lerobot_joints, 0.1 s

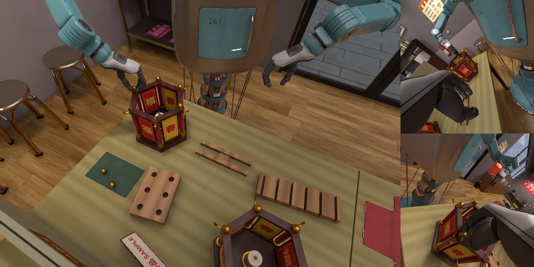R joints 34 94 -44 120 122 -59 -74, 314 -331 985, 1 1 -100, 5 100 1, 9, tips 15 35 125, 24 59 125, 7 59 125. L joints 81 59 -75 125 102 -63 -30, 359 142 1033, 0 0 -100, 2 100 0, 30, tips 15 -25 125, 24 -69 125, 7 -69 125. Torso joints 342. Base. Camera 907 -156 1500, -60 6 -80, 7 100 3
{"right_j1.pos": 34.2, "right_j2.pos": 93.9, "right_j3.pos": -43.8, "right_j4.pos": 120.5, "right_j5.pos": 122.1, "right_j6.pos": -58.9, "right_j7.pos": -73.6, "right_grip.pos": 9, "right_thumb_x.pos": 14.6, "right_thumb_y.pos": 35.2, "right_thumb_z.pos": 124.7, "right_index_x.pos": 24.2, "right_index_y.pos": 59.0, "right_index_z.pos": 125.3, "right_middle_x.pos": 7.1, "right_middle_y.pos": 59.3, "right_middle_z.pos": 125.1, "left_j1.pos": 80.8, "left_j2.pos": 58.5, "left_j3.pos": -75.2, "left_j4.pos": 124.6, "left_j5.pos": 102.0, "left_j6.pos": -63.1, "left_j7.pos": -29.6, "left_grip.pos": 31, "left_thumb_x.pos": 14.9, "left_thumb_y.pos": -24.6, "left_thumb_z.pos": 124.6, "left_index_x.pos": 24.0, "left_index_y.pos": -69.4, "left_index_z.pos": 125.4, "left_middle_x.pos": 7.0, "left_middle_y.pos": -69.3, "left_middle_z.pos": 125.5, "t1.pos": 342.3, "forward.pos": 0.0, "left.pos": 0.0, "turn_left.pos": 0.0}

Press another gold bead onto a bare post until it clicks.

{"right_j1.pos": 33.5, "right_j2.pos": 93.3, "right_j3.pos": -44.7, "right_j4.pos": 120.0, "right_j5.pos": 121.2, "right_j6.pos": -58.4, "right_j7.pos": -74.2, "right_grip.pos": 0, "right_thumb_x.pos": 16.7, "right_thumb_y.pos": 55.0, "right_thumb_z.pos": 117.8, "right_index_x.pos": 22.3, "right_index_y.pos": 50.1, "right_index_z.pos": 122.4, "right_middle_x.pos": 6.3, "right_middle_y.pos": 49.7, "right_middle_z.pos": 121.6, "left_j1.pos": 80.9, "left_j2.pos": 58.3, "left_j3.pos": -75.2, "left_j4.pos": 124.5, "left_j5.pos": 102.0, "left_j6.pos": -63.2, "left_j7.pos": -29.5, "left_grip.pos": 31, "left_thumb_x.pos": 15.1, "left_thumb_y.pos": -24.5, "left_thumb_z.pos": 124.6, "left_index_x.pos": 23.9, "left_index_y.pos": -70.1, "left_index_z.pos": 125.3, "left_middle_x.pos": 6.9, "left_middle_y.pos": -70.0, "left_middle_z.pos": 125.5, "t1.pos": 341.5, "forward.pos": 0.0, "left.pos": 0.0, "turn_left.pos": 0.0}
